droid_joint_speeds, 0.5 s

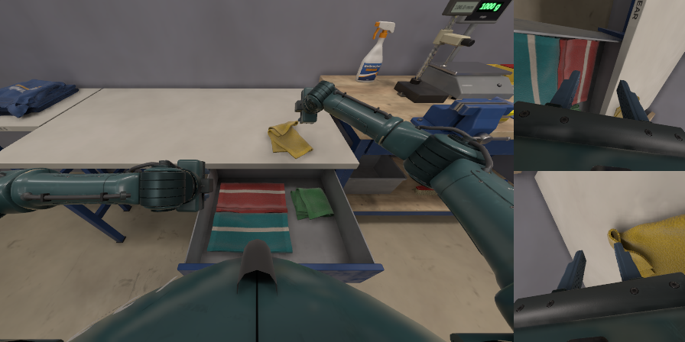R joints 78 23 -74 60 42 -53 -45, 757 -178 929, 78 1 -63, -63 2 -77, 44. L joints 74 48 -88 139 34 -91 -1, 418 146 888, 66 -1 -75, 75 -1 66, 57. Torso joints 328. Base. Head 0 46. Camera 110 0 1257, 70 0 -72, 0 -100 0

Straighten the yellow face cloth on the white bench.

[0.07, 0.33, 0.06, 0.55, 0.30, -0.48, -0.02, 0.57, 0.00, 0.00, 0.00, 0.00, 0.00, 0.00, 0.00, 0.48, 0.000, 0.000, 0.000, 0.000, 0.00, 0.00]
